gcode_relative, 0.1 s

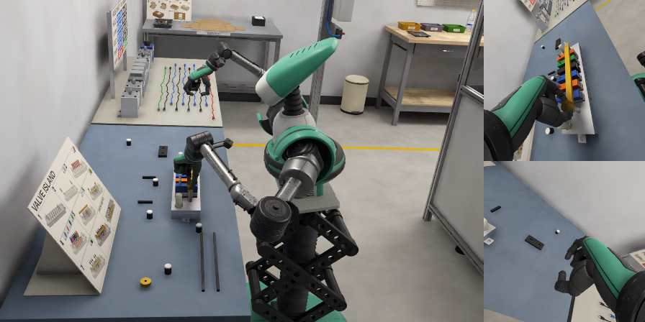R 379 -418 224, 0 2 -100, 100 0 0, 16, tips 17 25 106, 17 68 108, 7 44 74, -10 40 66, -21 39 59. L 402 120 109, 1 -1 -100, -33 94 -1, 11, tips 15 -29 125, 15 -66 125, 7 -45 70, -10 -42 62, -21 -41 56. Base. Camera 421 1564 897, -11 -89 -44, -99 9 7

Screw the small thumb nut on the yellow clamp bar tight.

T1 G91 G1 X0.0 Y0.0 Z0.0 A0.0 B0.0 C0.0 S15.9
T2 G91 G1 X0.0 Y0.0 Z0.0 A0.0 B0.0 C0.0 S0.0
T2 M100 (thumb) -1.1 -1.2 -0.3
